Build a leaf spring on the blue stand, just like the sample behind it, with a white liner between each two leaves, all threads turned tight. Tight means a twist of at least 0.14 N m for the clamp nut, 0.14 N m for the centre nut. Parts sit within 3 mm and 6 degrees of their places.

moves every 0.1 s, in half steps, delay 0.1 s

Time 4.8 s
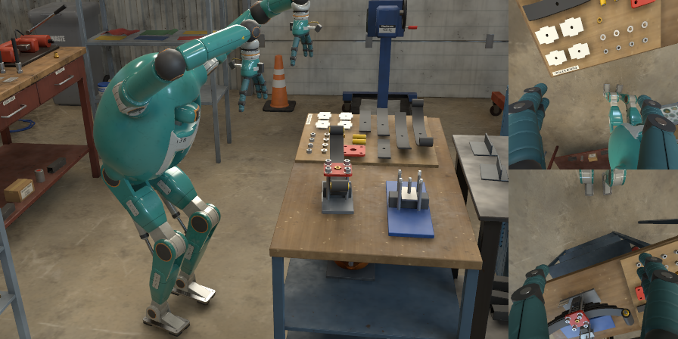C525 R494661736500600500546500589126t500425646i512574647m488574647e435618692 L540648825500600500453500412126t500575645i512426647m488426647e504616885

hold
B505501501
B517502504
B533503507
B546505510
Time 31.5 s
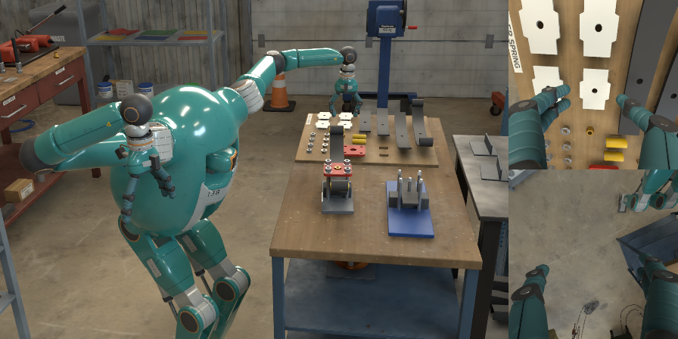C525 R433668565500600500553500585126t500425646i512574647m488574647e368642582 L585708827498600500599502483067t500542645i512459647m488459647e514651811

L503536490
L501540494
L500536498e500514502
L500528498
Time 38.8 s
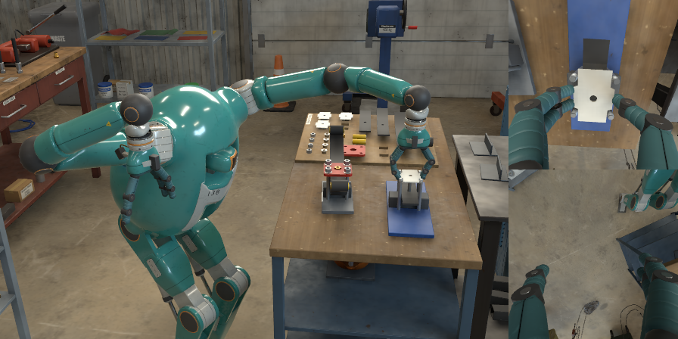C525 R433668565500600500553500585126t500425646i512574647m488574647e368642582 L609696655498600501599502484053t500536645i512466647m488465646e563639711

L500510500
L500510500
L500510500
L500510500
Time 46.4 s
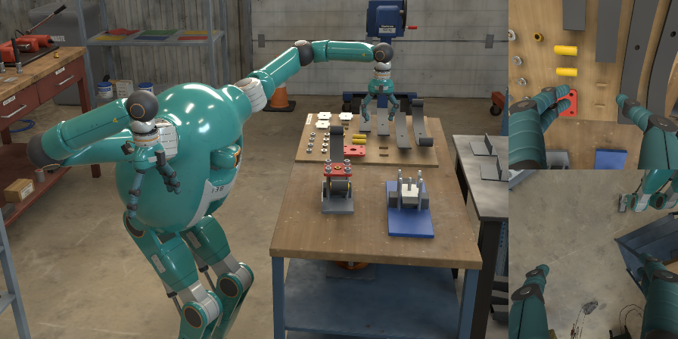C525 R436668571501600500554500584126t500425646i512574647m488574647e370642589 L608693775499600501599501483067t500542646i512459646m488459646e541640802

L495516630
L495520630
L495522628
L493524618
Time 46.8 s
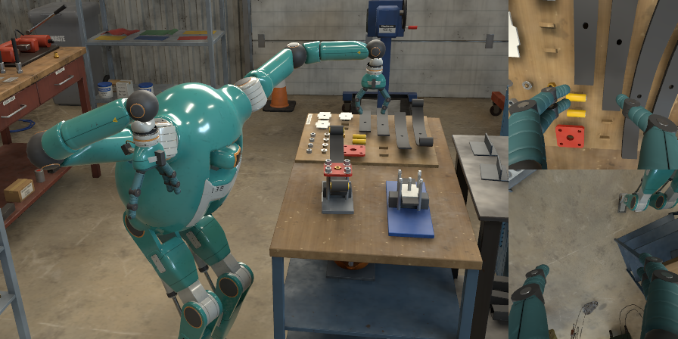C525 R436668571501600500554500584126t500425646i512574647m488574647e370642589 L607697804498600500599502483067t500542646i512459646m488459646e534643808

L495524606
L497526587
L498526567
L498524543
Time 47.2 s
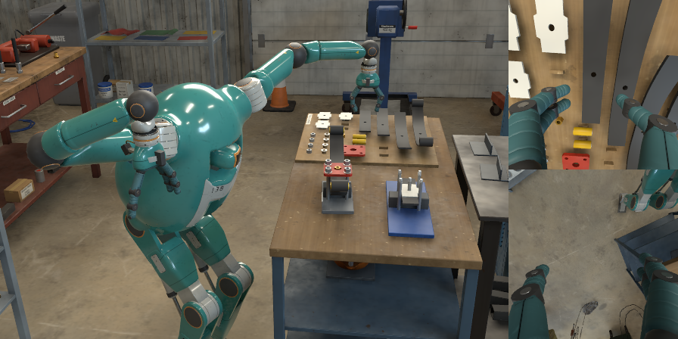C525 R436668571501600500554500584126t500425646i512574647m488574647e370642589 L606703825499600500599501484067t500542646i512459646m488459646e534643808

L500522524
hold
L500504502
hold
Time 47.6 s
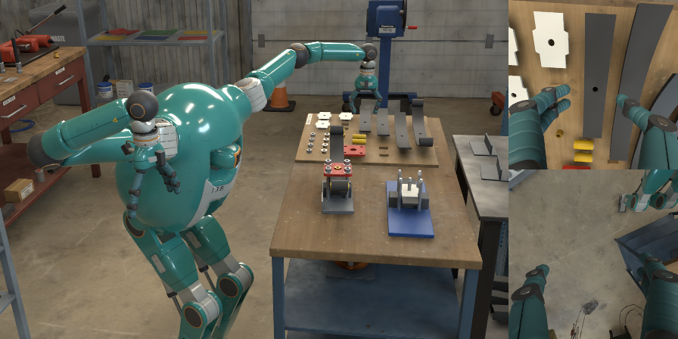C525 R436668571500600500554500584126t500425646i512574647m488574647e370642589 L606706830499600500599501484067t500542646i512459646m488459646e536643806

hold
hold
L503520495500500502500t500495500i500505500m500505500
L505540493
L505546493t500495500i500505500m500505500
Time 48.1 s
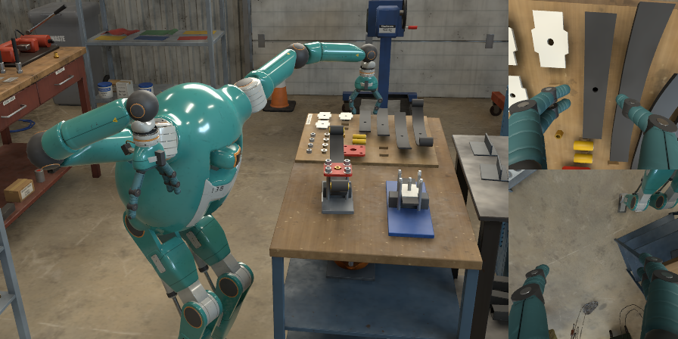C525 R436668571501600500554500584126t500425646i512574647m488574647e371642589 L606708829498600500599502484065t500541646i512459646m488459646e536643806

L501542496t500499500i500501500m500501500
L500532498t500493499i500505500m500505500
L500522500t500498500i500503500m500503500
L500510500t500494499i500505499m500505499
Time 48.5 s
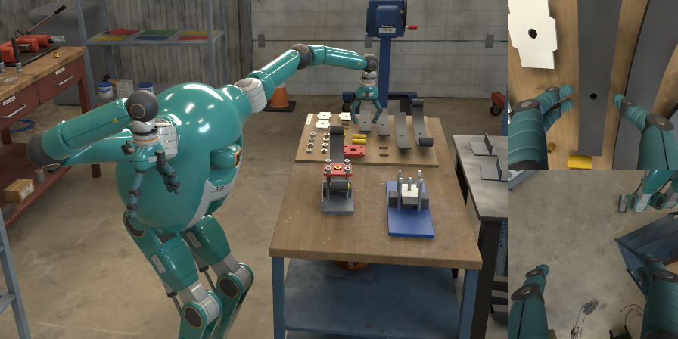C525 R436668571500600500554500584126t500425646i512574647m488574647e371642589 L606717828498600500599502484055t500536645i512464647m488464646e538643805

Lt500501500i500501500m500501500
Li500499500m500499500
L500500500m500499501
hold
hold
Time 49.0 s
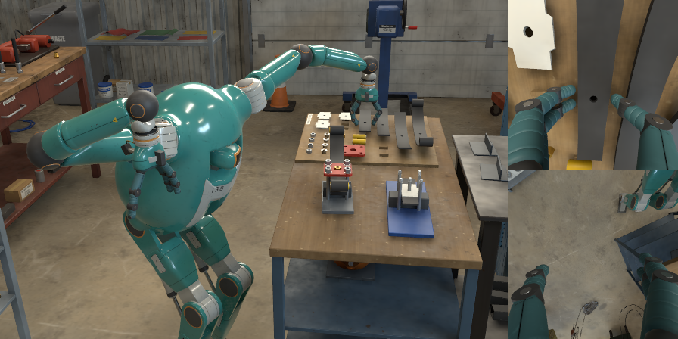C525 R436668571500600500554500584126t500425646i512574647m488574647e370642589 L606718828498600500599502484052t500535645i512466646m488466647e539643804

Lt500496500i500505500m500505500
hold
Lt500496500m500505499
Lt500496500i500505500m500505500
Lt500499500m500505500
Li500501500m500501500
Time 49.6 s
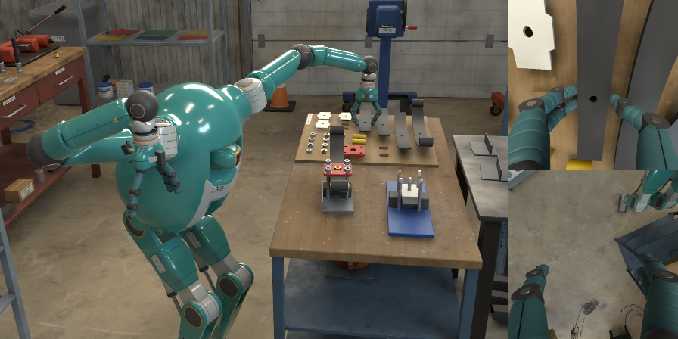C525 R436668571500600500554500584126t500425646i512574647m488574647e370642589 L606718828498600500599502484043t500531645i512471647m488472647e539643804

Lt500490498i500506499m500507498
Lt500480494i500513496m500514496
Lt500475491i500519494m500519494
hold
Lt500475491i500519494m500520494
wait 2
L499474496
L500450486
L501442453500500500500
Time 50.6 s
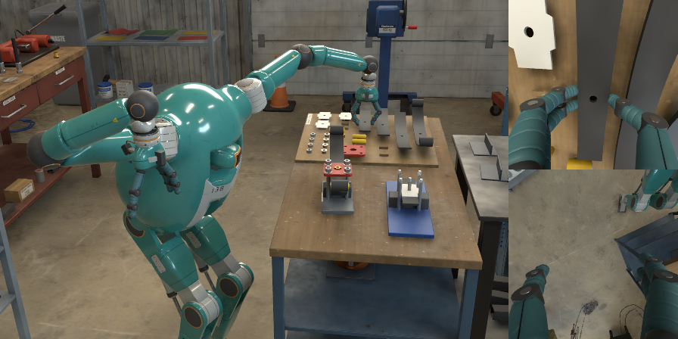C525 R436668571500600500554500584126t500425646i512574647m488574647e370642589 L606717828498600500599502484039t500528645i512472646m488472646e538643805

L503444423
L504452406
L503462400
L501470399
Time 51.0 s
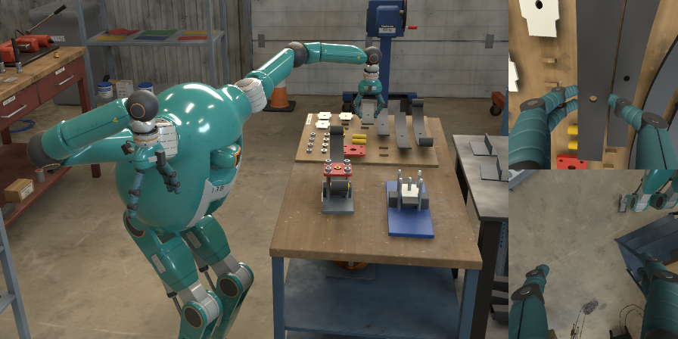C525 R436668571500600500554500584126t500425646i512574647m488574647e370642589 L607705814498600501599502483039t500528645i512472646m488472646e534642807

L501472399498500500500
L503474398
L503476398
L501478399
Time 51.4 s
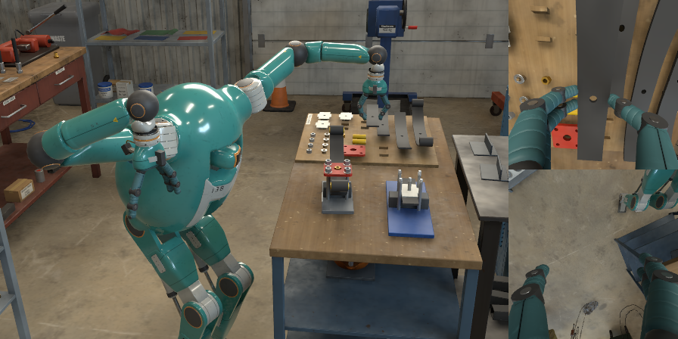C525 R436668571500600500554500584126t500425646i512574647m488574647e371642589 L607699792498600501599502484039t500528645i512472646m488472646e535641806

L501478397
L503478396
L503478398
L501480399
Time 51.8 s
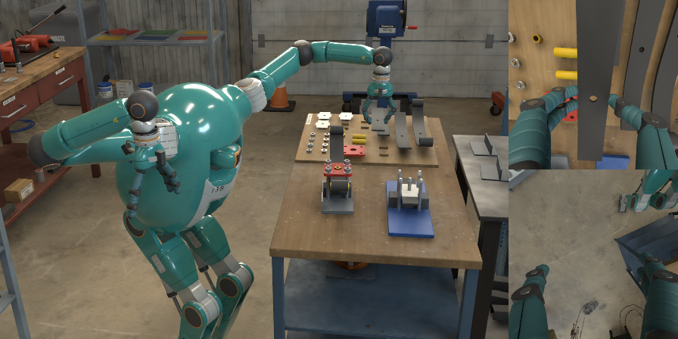C525 R436668571500600500554500584126t500425646i512574647m488574647e371642589 L607695770498600501599502484039t500528645i512472646m488472646e541639801

L501480397
L501482397e539486452
L501482399498500500500
L503482398
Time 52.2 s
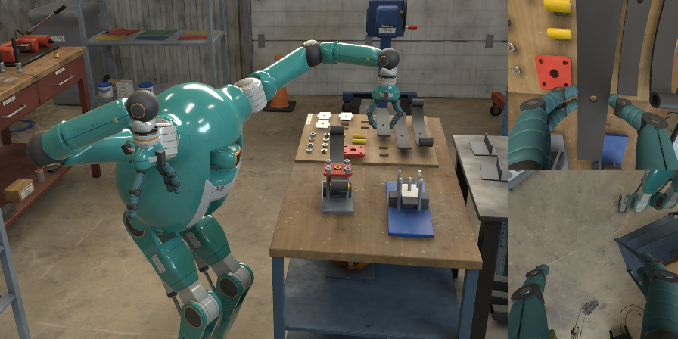C525 R436668571500600500554500584126t500425646i512574647m488574647e371642589 L608692748497600501599503484039t500528645i512472646m488472646e550637792

L501486397
L501486397
L503484396
L501486397e529482425
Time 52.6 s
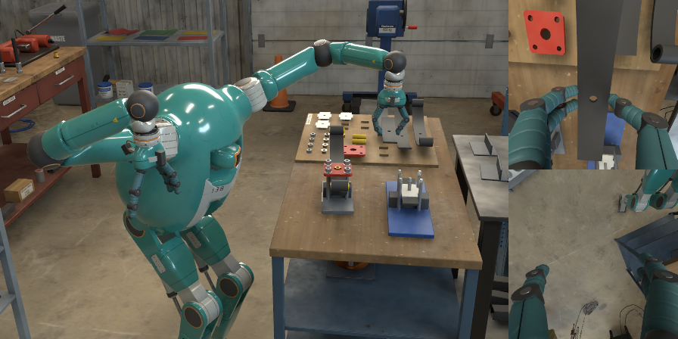C525 R436668571500600500554500584126t500425646i512574647m488574647e371642589 L608689725497600501599503484039t500528645i512472646m488472646e558635779

L501488399
L501488399
L501490397
L501490397
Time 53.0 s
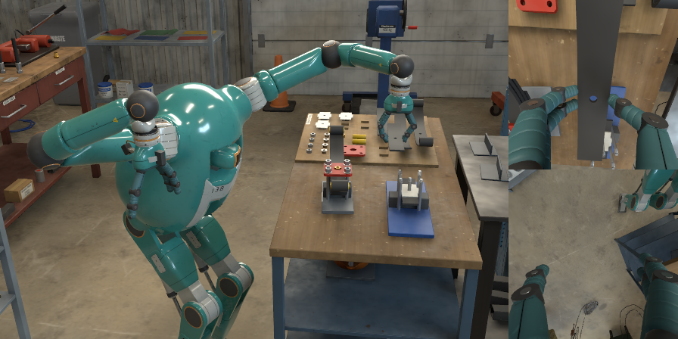C525 R436668571500600500554500584126t500425646i512574647m488574647e371642589 L608686703497600501599503484039t500528645i512472646m488472646e565632761

L501492397
L501494399
L501496399
L502500401500500498500
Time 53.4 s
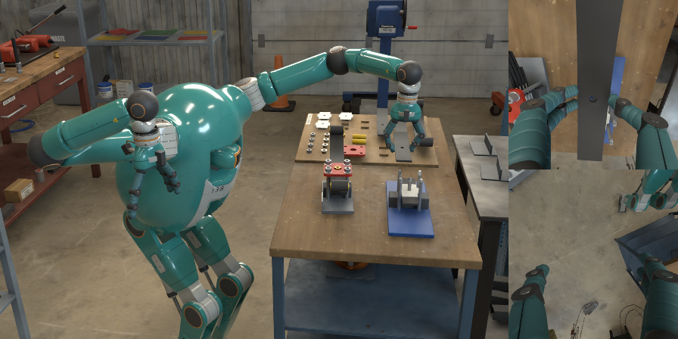C525 R436668571500600500554500584126t500425646i512574647m488574647e371642589 L609685680497600501599503483039t500528645i512472646m488472646e568633740

L500504405
L500510419
L501514437
L501518464
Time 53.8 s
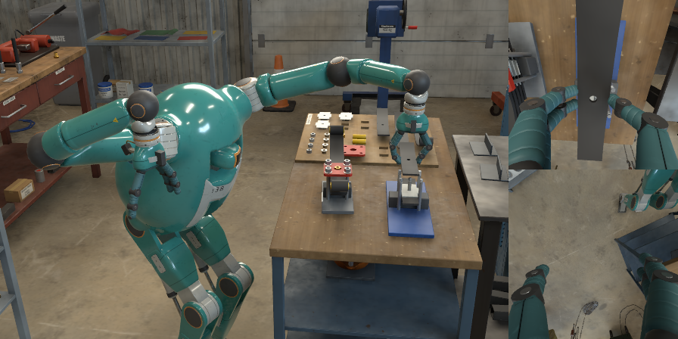C525 R436668571500600500554500584126t500425646i512574647m488574647e371642589 L609687660497600501599503483039t500528645i512472646m488472646e566636718

L500518484
L499510496
hold
L500496500
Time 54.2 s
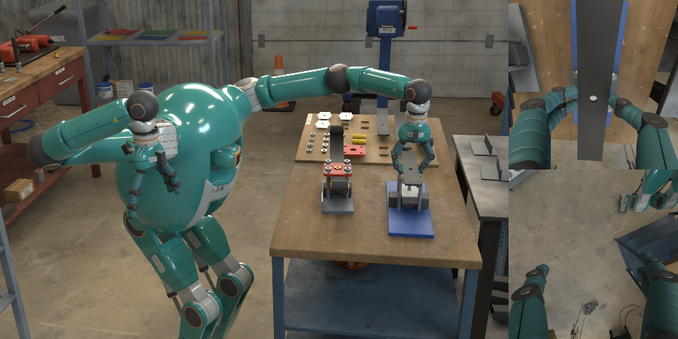C525 R436668571500600500554500584126t500425646i512574647m488574647e371642589 L609691655497600501599503484039t500528645i512472646m488472646e564639712

hold
hold
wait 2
L500498500502500498500
L500500500
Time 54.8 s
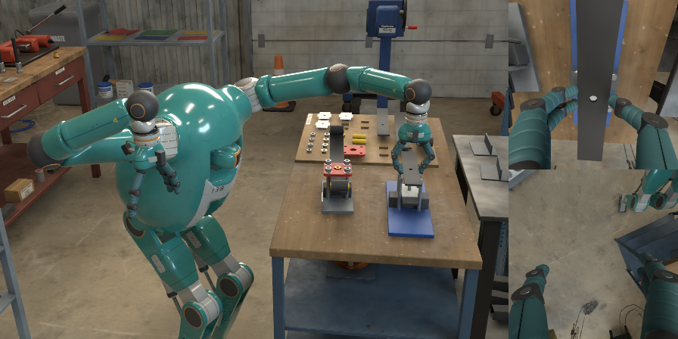C525 R436668571500600500554500584126t500425646i512574647m488574647e371642589 L609691655497600501599503484039t500528645i512472646m488472646e564639712

L498502498
L500506500
L500508500
L500508500
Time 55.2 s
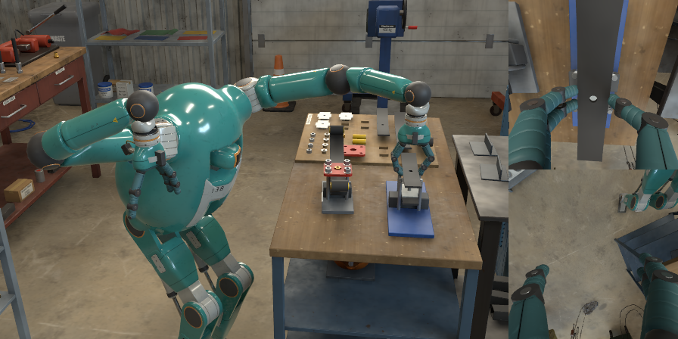C525 R436668571500600500554500584126t500425646i512574647m488574647e371642589 L609693655498600501599502484039t500528645i512472646m488472646e564640712

L500506500
L500506502
L498508502
L498510500
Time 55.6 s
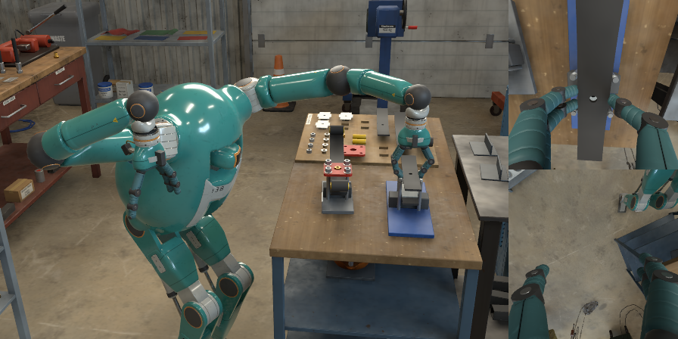C525 R436668571500600500554500584126t500425646i512574647m488574647e371642589 L609695655498600501599502484039t500528645i512472646m488472646e565641713

L500508500
L500508500
L500508500
L498508500
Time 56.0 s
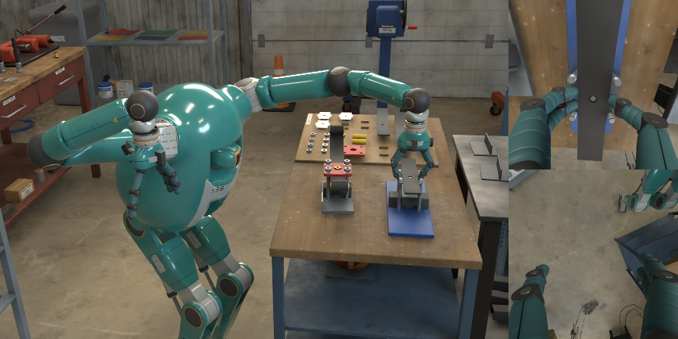C525 R436668571500600500554500584126t500425646i512574647m488574647e371642589 L609698655498600501599502484039t500528645i512472646m488472646e565642713

L498506500
L500506500
L500508500500502500500
L498508500
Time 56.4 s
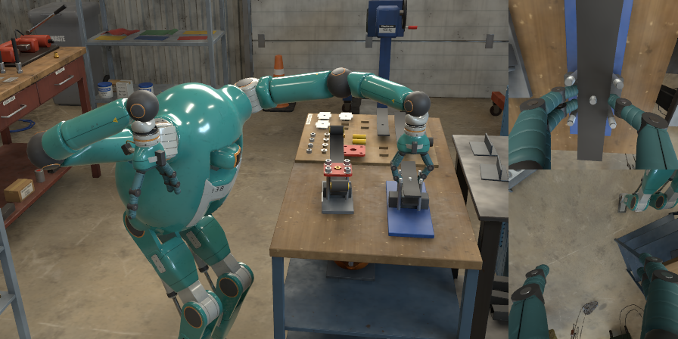C525 R436668571500600500554500584126t500425646i512574647m488574647e371642589 L610700655498600501599502484039t500528645i512472646m488472646e566643713

L498508500
L500508500
L500508500
L500508500
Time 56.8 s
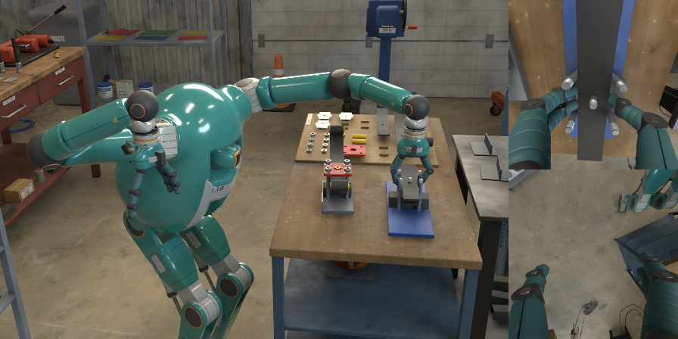C525 R436668571500600500554500584126t500425646i512574647m488574647e371642589 L609703655498600501598502483039t500528645i512472646m488472646e566644714

L498508500
L498506500
L500506500
L500508500
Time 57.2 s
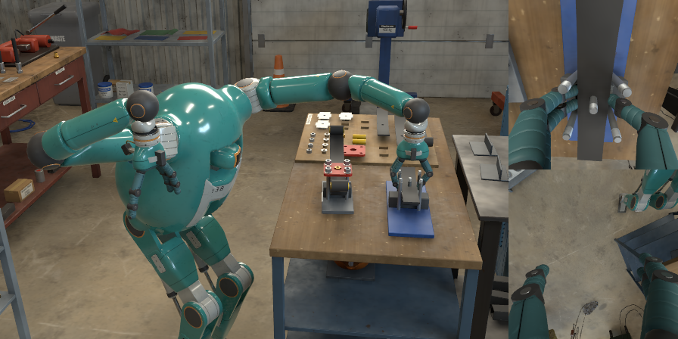C525 R436668571500600500554500584126t500425646i512574647m488574647e371642589 L609705655498600501599502483039t500528645i512472646m488472646e566645714

L500510500
L500496500
hold
hold
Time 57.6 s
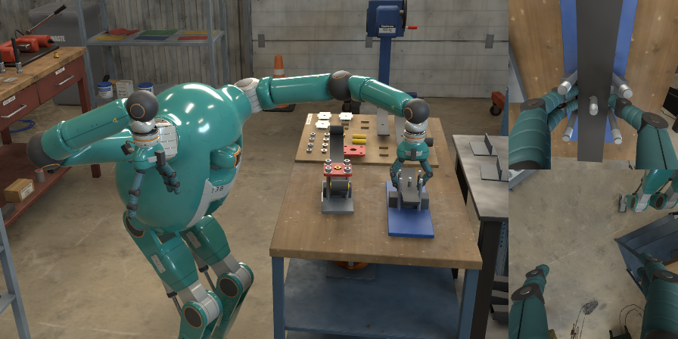C525 R436668571500600500554500584126t500425646i512574647m488574647e370642589 L609705655498600501598502483039t500528645i512472646m488472646e566645714

hold
hold
hold
L500500500t500482494i500515496m500515496
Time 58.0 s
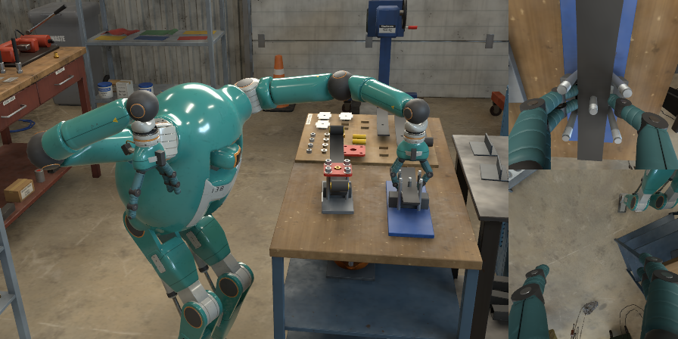C525 R436668571500600500554500584126t500425646i512574647m488574647e371642589 L609705655498600501598502483039t500528645i512472646m488472646e566645714

Lt500494499i500505499m500505499
Lt500501500i500499500m500499500
Lt500502500i500498500m500498500
Lt500502500i500497500m500496500
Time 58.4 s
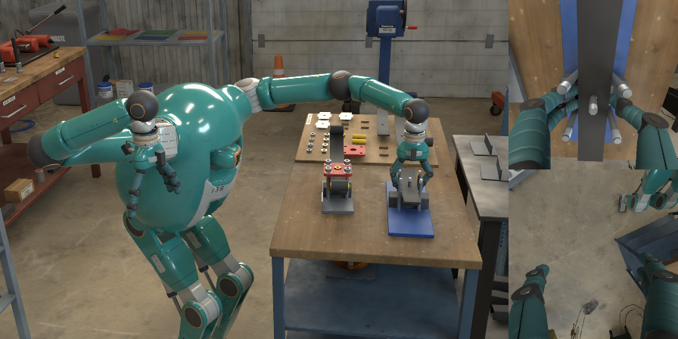C525 R436668571500600500554500584126t500425646i512574647m488574647e371642589 L609705655498600501599502483042t500531645i512471646m488472646e566645714

Lt500503500i500496500m500496500
Lt500503500m500496500
Li500497500
Lt500502500
hold
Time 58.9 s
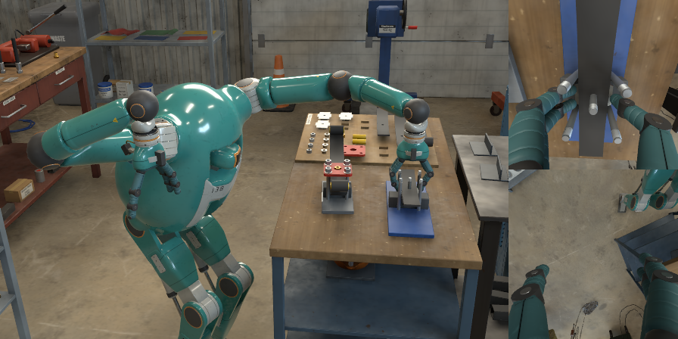C525 R436668571500600500554500584126t500425646i512574647m488574647e371642589 L609705655498600501599502483050t500534645i512467646m488467646e566645714

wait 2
L500470500
L500440500
L500422498
L498424498
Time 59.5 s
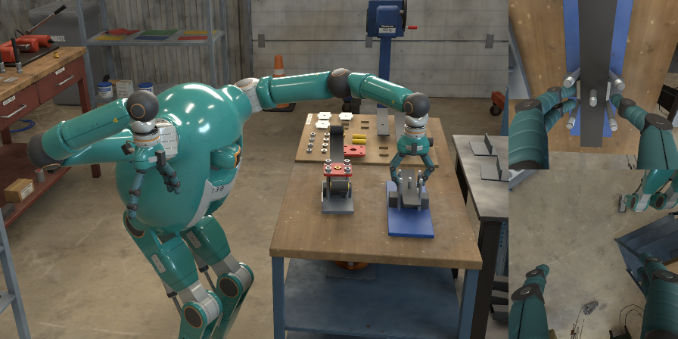C525 R436668571500600500554500584126t500425646i512574647m488574647e371642589 L609698655498600501598502483051t500535645i512467646m488467646e566643713

L500438500
L500458502
L500478500
hold
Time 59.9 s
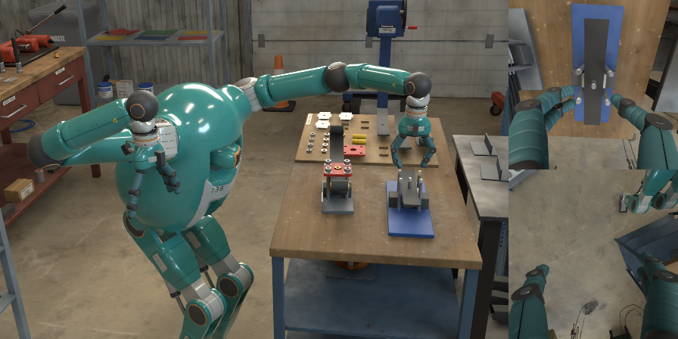C525 R436668571500600500554500584126t500425646i512574647m488574647e371642589 L609685655498600501598502483051t500535645i512467646m488467646e563637711

hold
hold
B499502505
B498509519
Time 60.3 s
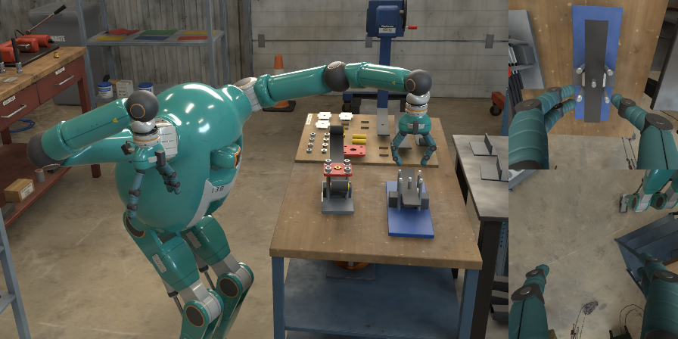C525 R436668571500600500554500584126t500425646i512574647m488574647e371642589 L609684654498600501598502483051t500535645i512467646m488467646e563637710

B496516535
B494520545
B494518541
B496512527
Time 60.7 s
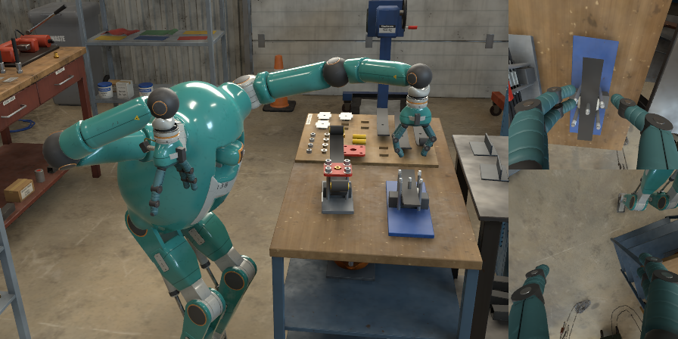C525 R450668577500600500546500589126t500425646i512574647m488574647e383642588 L615684676498600501600502492051t500535645i512467646m488467646e563637727

hold
hold
hold
hold
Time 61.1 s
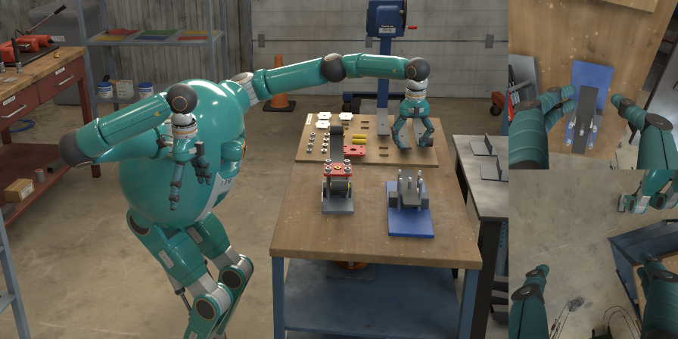C525 R456668580500600500541500591126t500425646i512574647m488574647e389642589 L617684687498600501600502496051t500535645i512467646m488467646e563637736

hold
hold
L500500500
hold
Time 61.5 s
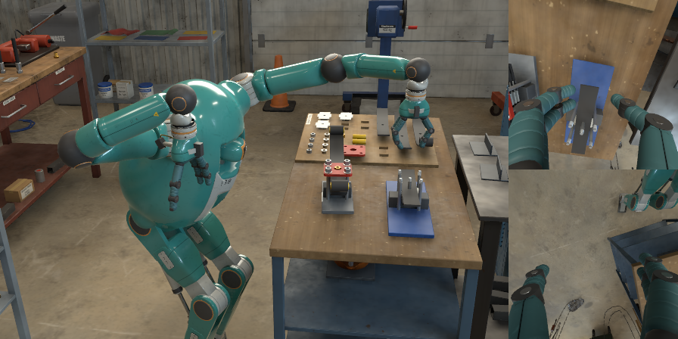C525 R456668580500600500541500591126t500425646i512574647m488574647e389642589 L617684687498600501600502496051t500535645i512467646m488467646e563637736

hold
L496502528t500504500i500496500m500496500
L491504558500502500500t500508500i500492500m500492500
L487504590
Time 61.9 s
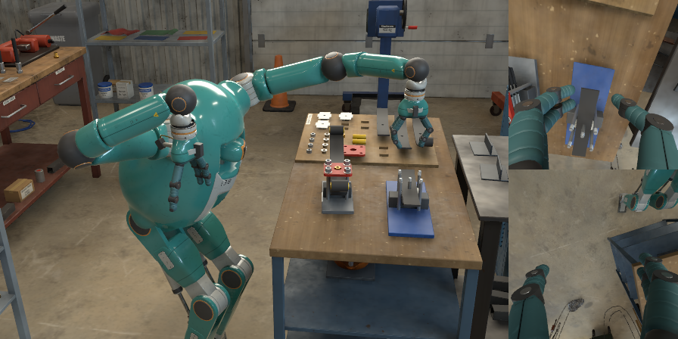C525 R456668580501600500541500591126t500425646i512574647m488574647e389642589 L616685691498600501600502496055t500537645i512465646m488465646e564636739

L481506612
L479508624498502502500
L479508626500504502500
L479508628500504502500
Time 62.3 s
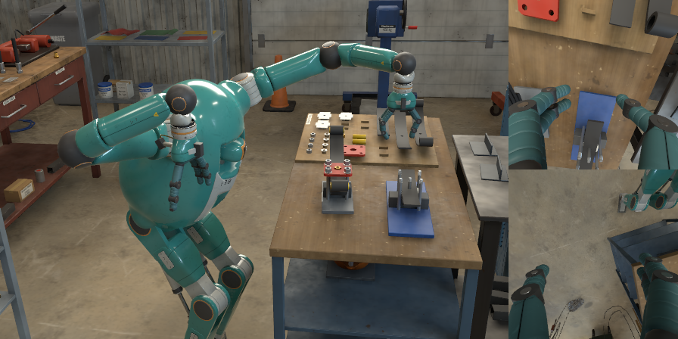C525 R456668580501600500541500591126t500425646i512574647m488574647e389642589 L612686716499600501600501495066t500542645i512459646m488459646e564634767

L479508628500504502500
L477510628
L477510628500502502500
L479510628500504502500
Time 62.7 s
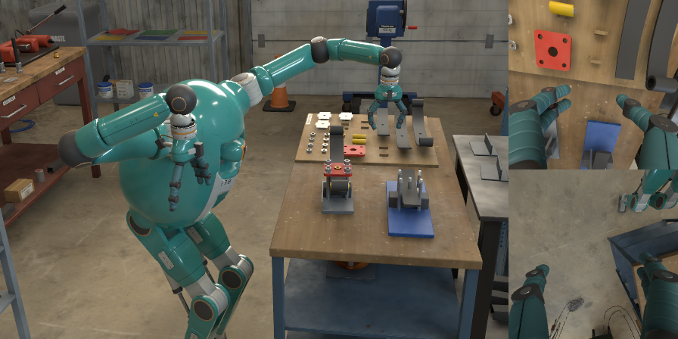C525 R456668580501600500541500591126t500425646i512574647m488574647e389642589 L607688743499600501600501492066t500542645i512459646m488459646e556635792

L479510628
L479510628500502500500
L479512630500502500500
L479514630502504500500
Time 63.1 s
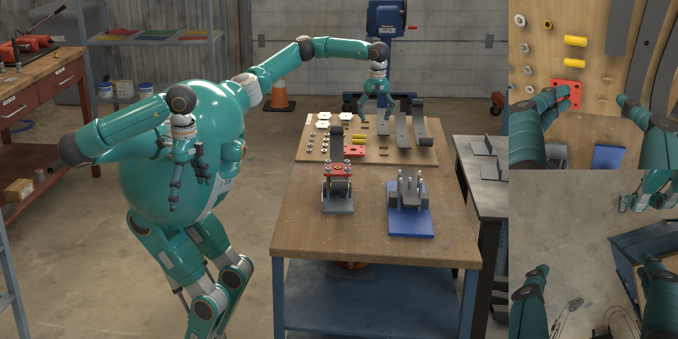C525 R456668580501600500541500591126t500425646i512574647m488574647e389642589 L603691772499600500599501490066t500542645i512459646m488459646e543637811

L479514628
L479514628500502502500
L477514628500502502500
L477516628502504500500e454510530
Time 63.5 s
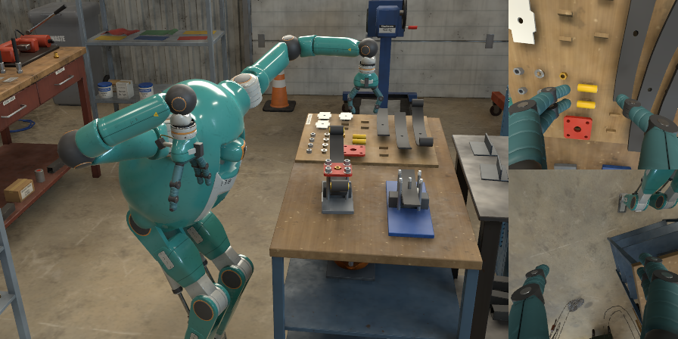C525 R456668580501600500541500591126t500425646i512574647m488574647e389642589 L598694800498600500599502488066t500542645i512459646m488459646e530639822

L477518628e458514526
L479522628500502500500
L479524626500502500500
L479524616502504500500
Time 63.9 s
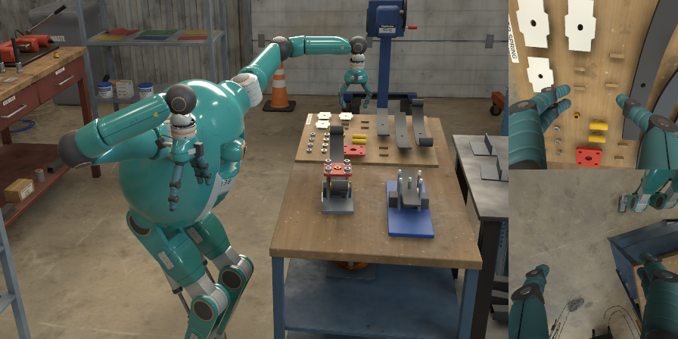C525 R456668580501600500541500591126t500425646i512574647m488574647e389642589 L593698828498600500599502486066t500542645i512459646m488459646e521641828

L481524604
L485526586502502500500
L489528564
L494526540
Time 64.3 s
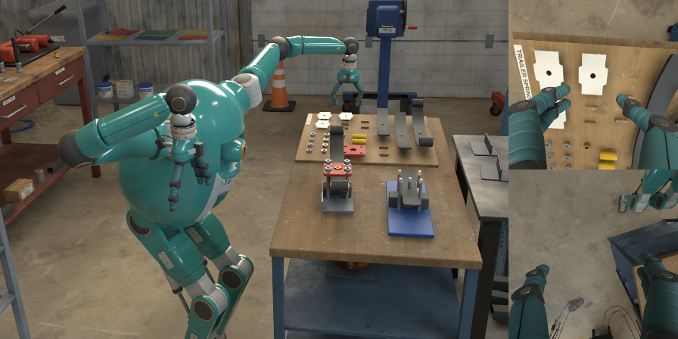C525 R456668580501600500541500591126t500425646i512574647m488574647e389642589 L590704849498600500599502484066t500542645i512459646m488459646e519641828

L498522522
L498512508
hold
L500500500
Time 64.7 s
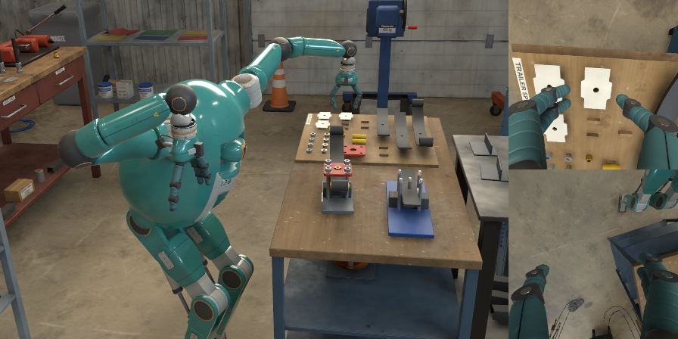C525 R456668580501600500541500591126t500425646i512574647m488574647e389642589 L589708853498600500599502484066t500542645i512459646m488459646e521642828

hold
hold
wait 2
L504518496
L508534492
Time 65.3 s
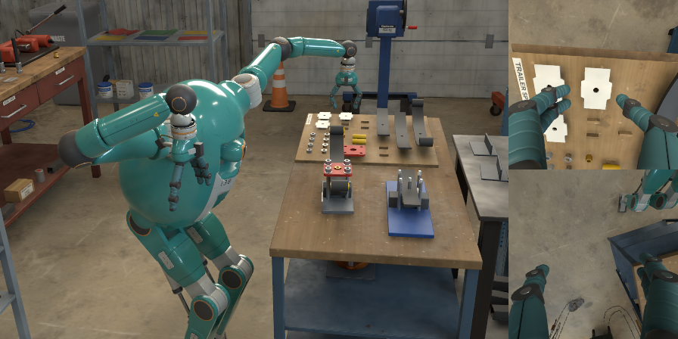C525 R456668580500600500541500591126t500425646i512574647m488574647e389642589 L589708853498600500599502484066t500542645i512459646m488459646e520642828

L506540494
L502536498
L500526500
L500516500
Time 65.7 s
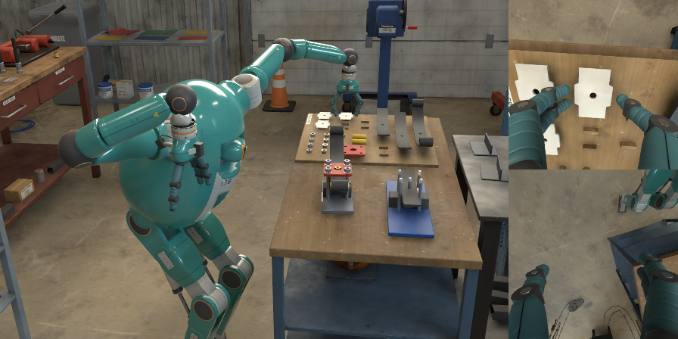C525 R456668580500600500541500591126t500425646i512574647m488574647e389642589 L590717852498600500599502484066t500542645i512459646m488459646e523642827

L500508500
hold
L500500500
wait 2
Lt500495500i500504500m500504500
Li500505500m500505500
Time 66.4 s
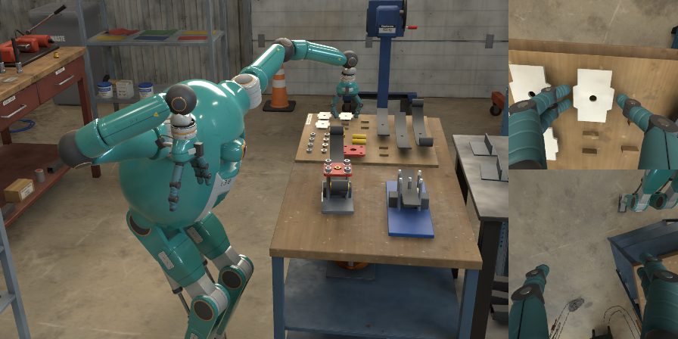C525 R456668580500600500541500591126t500425646i512574647m488574647e389642589 L590718852498600500599502484066t500542645i512459646m488459646e523642827

Lt500495500i500505500m500505500
Lt500495500i500505500m500505500
Lt500495500i500505500m500505500
Lt500501500i500501500m500500501
